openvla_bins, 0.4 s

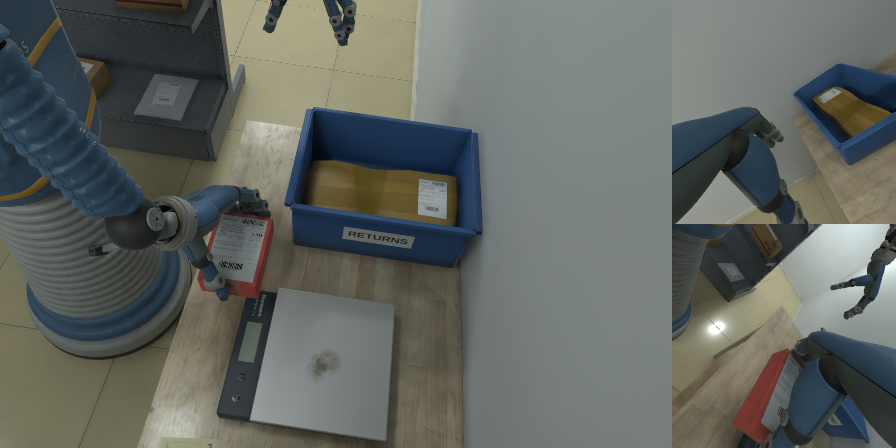R -212 55 1020, 33 60 73, 13 -79 60, 154, tips 27 -22 194, 37 176 193, 7 169 199, -22 168 194. L -72 -478 1202, -7 56 82, -99 -15 1, 154, tips 26 17 196, 37 -167 198, 7 -168 200, -22 -169 194. Camera 1016, 7 -56 -82

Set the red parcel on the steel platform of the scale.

165 179 90 128 128 128 255 128 128 128 128 128 128 128 128 128 128 128 128 128 129 128 128 128 128 255 128 128 128 128 128 128 128 128 128 128 128 128
